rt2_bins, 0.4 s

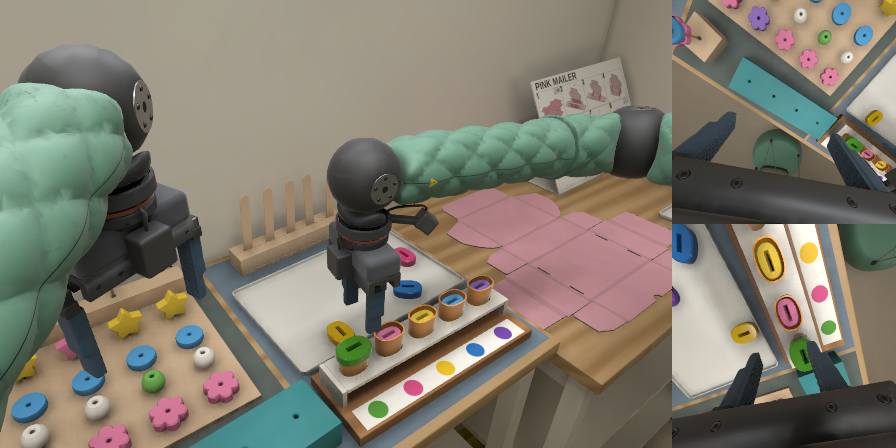R 769 -133 130, 0 0 -100, -85 52 0, 54. L 858 126 273, 0 0 -100, 0 -100 0, 110. Camera 519 324 601, 45 -71 -54, -85 -53 -1

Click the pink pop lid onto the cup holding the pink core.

0 139 79 126 128 128 71 131 128 128 128 128 128 128 0
